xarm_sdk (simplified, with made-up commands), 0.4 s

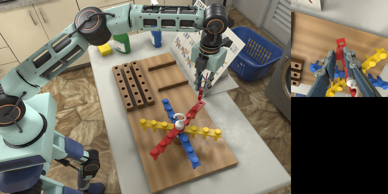R 682 28 207, -1 1 -100, 62 -79 -2, 19. Base. Camera 419 -509 843, 6 65 -76, 98 -18 -8
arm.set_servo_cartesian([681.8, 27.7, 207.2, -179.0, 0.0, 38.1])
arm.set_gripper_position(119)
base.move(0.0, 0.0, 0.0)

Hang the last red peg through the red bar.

arm.set_servo_cartesian([684.6, 23.6, 200.2, -179.7, -0.1, 37.4])
arm.set_gripper_position(0)
base.move(0.0, 0.1, 0.0)
